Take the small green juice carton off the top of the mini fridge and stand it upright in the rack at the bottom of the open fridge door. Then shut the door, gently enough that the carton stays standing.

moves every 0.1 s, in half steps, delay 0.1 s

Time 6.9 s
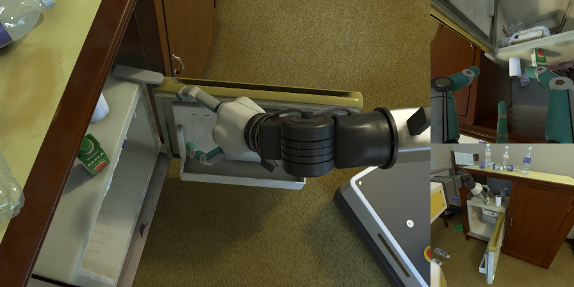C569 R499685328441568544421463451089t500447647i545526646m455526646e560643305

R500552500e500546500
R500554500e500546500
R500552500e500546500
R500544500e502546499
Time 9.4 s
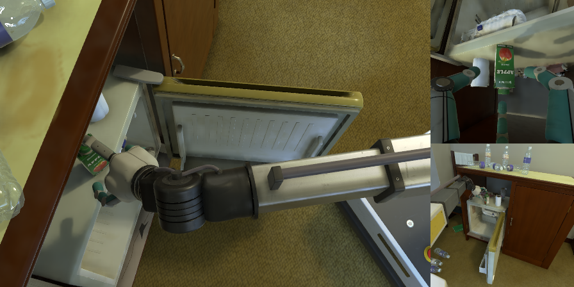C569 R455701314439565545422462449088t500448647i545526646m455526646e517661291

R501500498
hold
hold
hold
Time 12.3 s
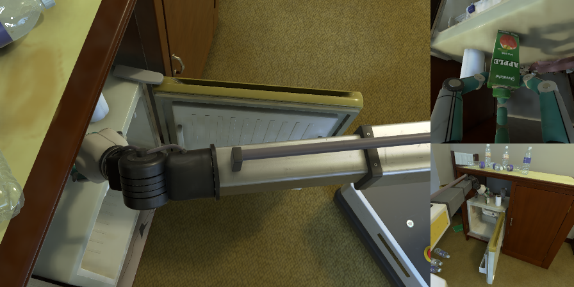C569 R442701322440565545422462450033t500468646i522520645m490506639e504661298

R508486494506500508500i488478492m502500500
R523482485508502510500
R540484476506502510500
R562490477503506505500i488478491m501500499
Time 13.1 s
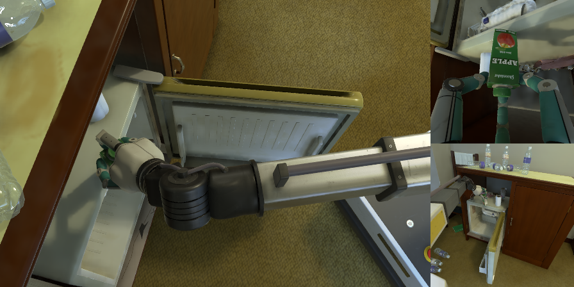C569 R460699319441561552420460456034t500468646i525518646m491507639e521661292

R614516531491532495500
R613516533491532495500i486478491m500501500
R611514534493534496500
R611514534493536496500
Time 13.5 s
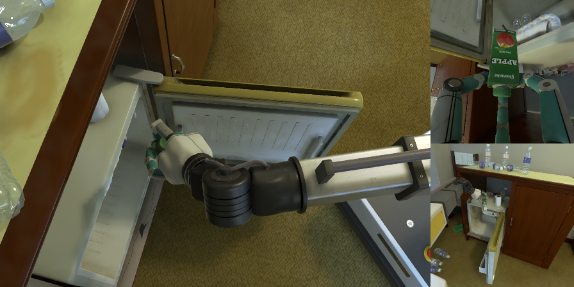C569 R483702325454566560411460476034t500468646i525517646m492507639e536661294

R611514532493536494500i485479491m500498500
R608514531493534494500
R602512530493532494500
R592512527493530496500
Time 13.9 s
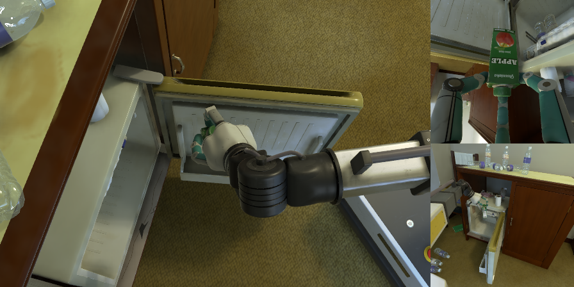C569 R506705333472571565407463501034t500467646i526517646m491506639e548661297

R581510524495526497500
R566508518497522497500
R550506514497518495500
R533504507499512498500
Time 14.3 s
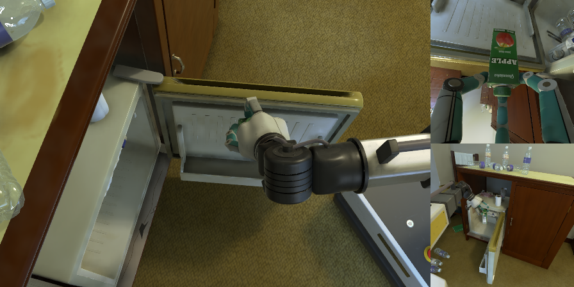C569 R524707338486574566408465519034t500467646i526517646m491506639e557661301

R515500504
hold
hold
hold
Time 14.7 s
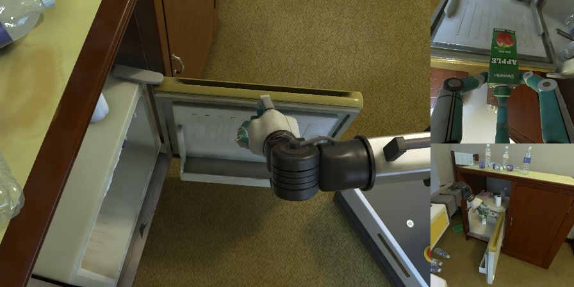C569 R528707339490574566409466524034t500467646i526517646m491506639e559661302

R500502500
R500506500e498506499
R500516500e498516499
R501526498e498526499
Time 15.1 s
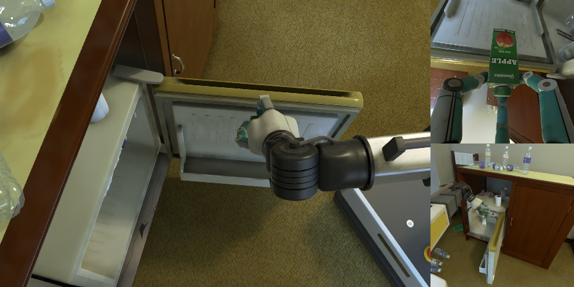C569 R528708339490574566409466524034t500468646i526517646m491506639e559662302

R501534498e498534499
R500540500e498540499
R500548500e497544503
R500556500e498546506
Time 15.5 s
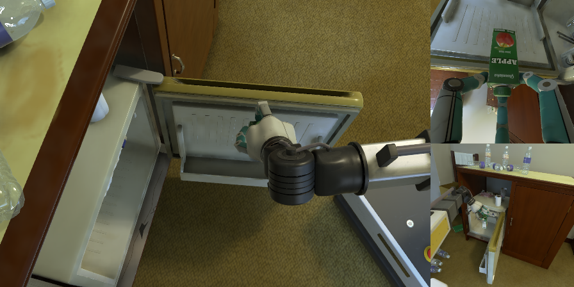C569 R528715339490574566409466524034t500468646i526517646m491506639e559668302

R500560500e498548506
R500558500e499546504
R501556498e498546501
R501554498e498546499
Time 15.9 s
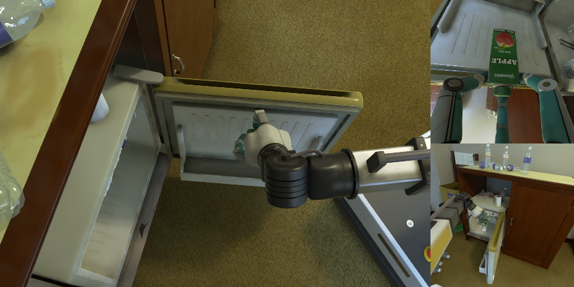C569 R528726339490576565409467525034t500467646i526517646m491506639e559678303

R500556500e498546501
R500556500e498546501
R500554500e498546501
R500554500e498546501
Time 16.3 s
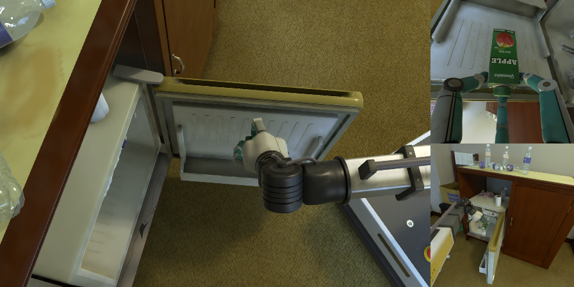C569 R528736339490576565409467525034t500468646i526517646m491506639e559688303

R500554500e499546502
R500556500e499546502
R500556500e499546502
R500556500e499546502
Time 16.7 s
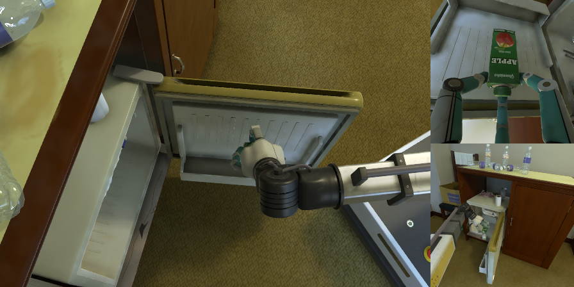C569 R528746339490576565409467525034t500468646i526517646m491506639e559698303

R501554498e500546500
R501554498e500546500
R502554501e500546500
R502552501e499546502
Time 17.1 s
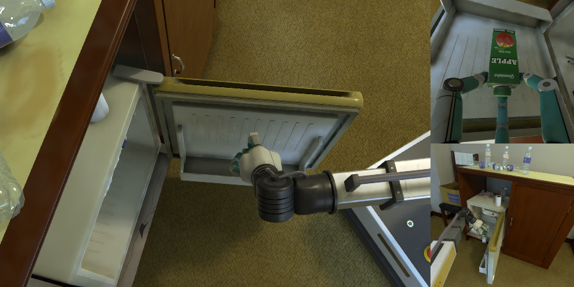C569 R528756339490576565409467525034t500468646i526517646m491506639e559708303

R500554500e498546501
R498556499e498546501
R500554500i485480491e498546501
R500554500e498546501
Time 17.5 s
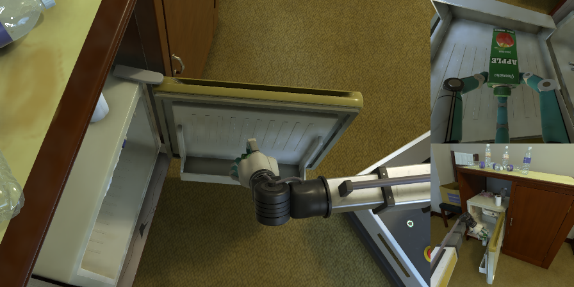C569 R528766339490576565409467525034t500468646i526517646m491506639e559718303

R501554498e498546499
R501554498e498546499
R500552500e498546499
R500548500e498546499
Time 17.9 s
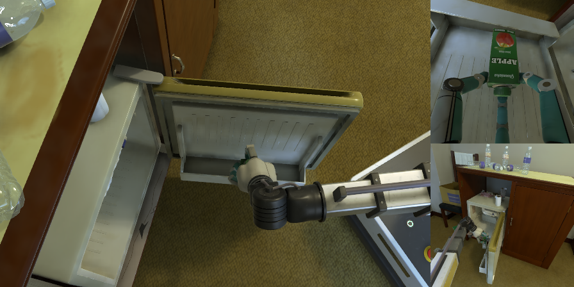C569 R528776339490576565409467525034t500468646i526517646m491506639e559728303

R500540500e499546496
R501532498e499534496
R500520500e498522499
R500508500
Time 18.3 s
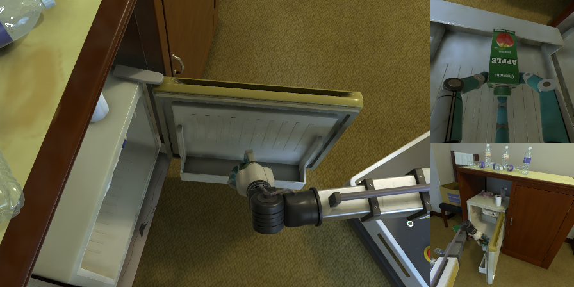C569 R528783339490574566409466524034t500468646i526517646m491506639e559737302

hold
hold
hold
R499500512500504500500
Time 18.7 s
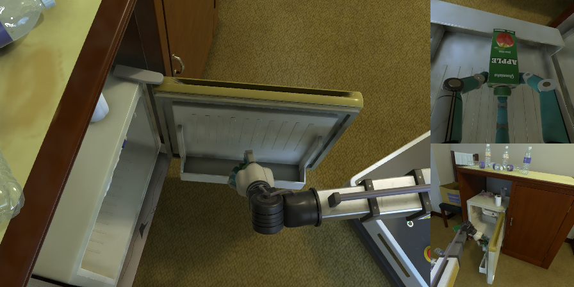C569 R528784339490574566409466524034t500468646i526517646m491506639e559738302

R500500525500506500500
R497498532502508501500m498501501
R500496531502508501500m500499499
R499498527502508499500
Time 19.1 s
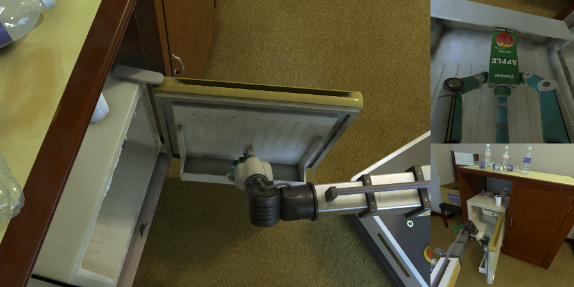C569 R528784344493574567410466528034t500468646i526517646m491506640e557738305

R499498520
R499498512500504500500
hold
R500500500
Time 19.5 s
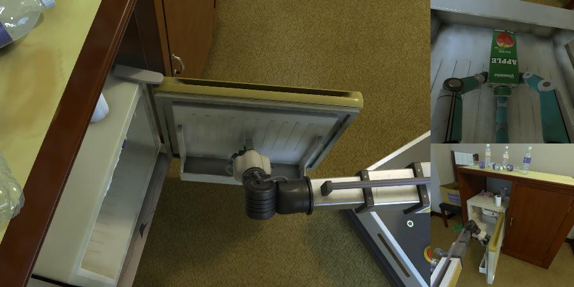C569 R528783347496573568411466531034t500468646i526517646m491505639e555738308

Rm498502502
Ri485481491m500500501
R500508500e502510499
R500524500e502526499
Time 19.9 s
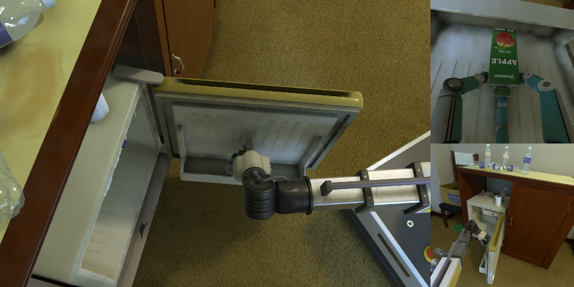C569 R528783347496574568411466531034t500468646i526517646m490506640e555738308

R500542500e501540502
R500556500e501546504
R500560500e501548504
R500556500e501548502
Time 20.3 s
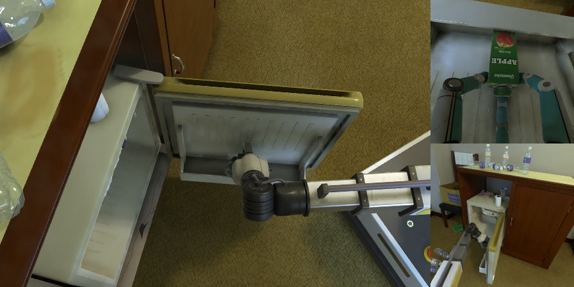C569 R528792347496574567411467532034t500468646i526517646m491505640e555745309

R501554498e502546501
R501546498e503546497
R500534500e502540494
Re501520496
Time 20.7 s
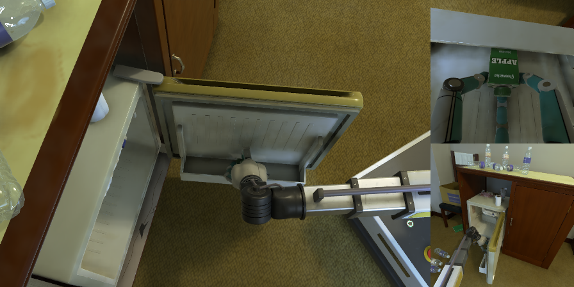C569 R528802347496574567411466532034t500468646i526517646m491505640e555755309

hold
hold
hold
hold
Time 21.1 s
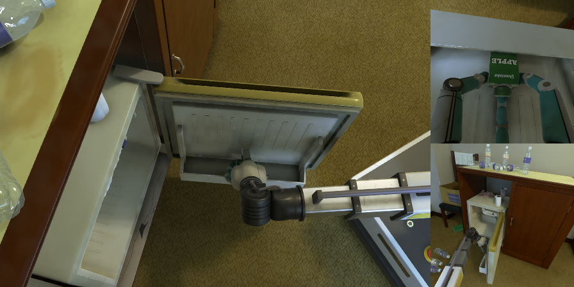C569 R528803347496574568411466531034t500468646i526518646m491505640e555758309

hold
R500502500
R500504500
R500506500
R500498500
Ri486478492m498502501
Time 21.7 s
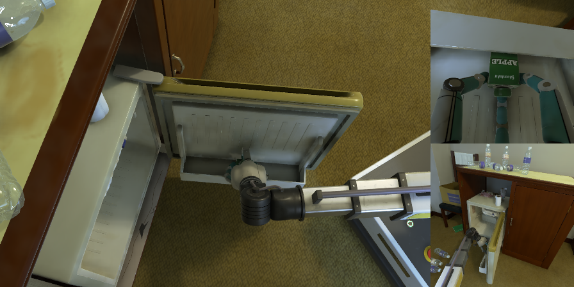C569 R528803348496574568411466531033t500468646i525518646m491505640e555758309

hold
Ri485479491m501500499
hold
Rt500514495i485486493
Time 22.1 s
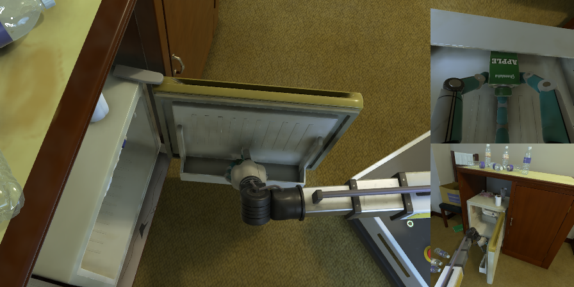C569 R528803348496574567411466531035t500468646i527518647m489507640e555757309

Rt500506498i495493498m500500501
R501502498t500499500i501500500m498501501
hold
R501500498t500499500i501499500m498501501
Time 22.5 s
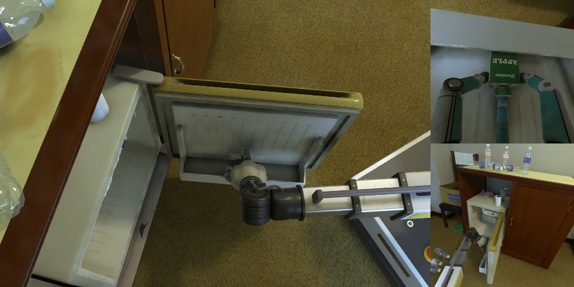C569 R528803348496574568411466531036t500468646i527519647m490506640e555758309

R501496498502500501500t500499500i501499500m498501500
R501492498504500501500t500497500i503500500m497502501
R501488496508500500500t500493500i507501500m490506503
R500484494510500501500t500490500i510502499m481511504
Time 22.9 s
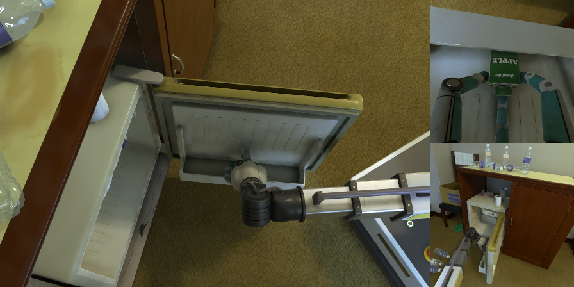C569 R528802347495573569411465531040t500466646i529520647m488507641e556758308

R499482489512500501500t500493500i507502499m481511504
R500480484512500501500t500498500i504501499m485508503
R502482476510500501500t500501500i500499500m491505502
R502484471508500500500i499499500
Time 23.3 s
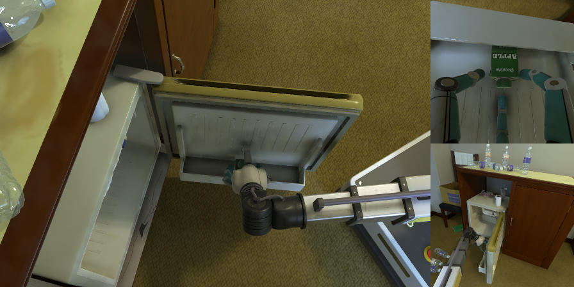C569 R528799345495567574412462528065t500457646i537522646m469518645e556758303

R503488468506500500500
R501492467504500499500
R502498471
R501500480
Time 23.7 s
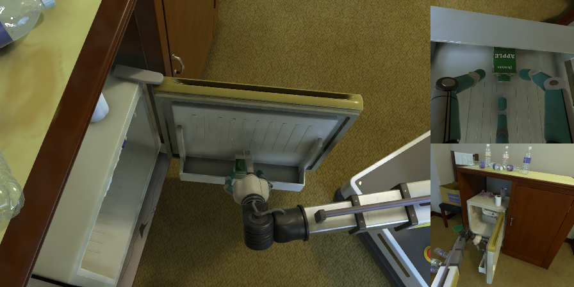C569 R528796339495563577412461526067t500458646i536521646m465520646e556757296

Rm499500500
hold
R500500500
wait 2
R500496500
R500488500e499490498
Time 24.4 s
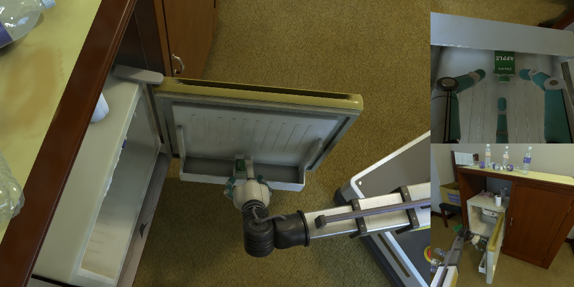C569 R529796336495563577412461526068t500458646i536521646m464520646e556757294

R500478500e499480498
R500468500e501468498
R500458500e499460498
R500448500e499454498
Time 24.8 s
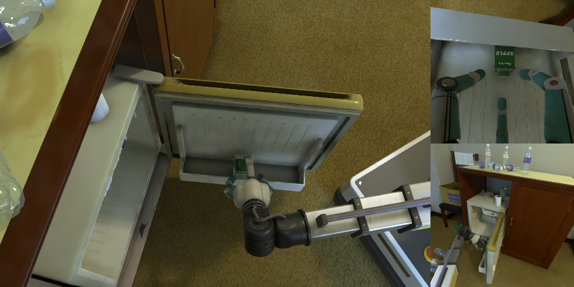C569 R529792336495563578412461526068t500458646i536521646m464520646e556753294

R500442500e499452496
R500440500e499452496
R500442500e499454496
R500444500e499454498
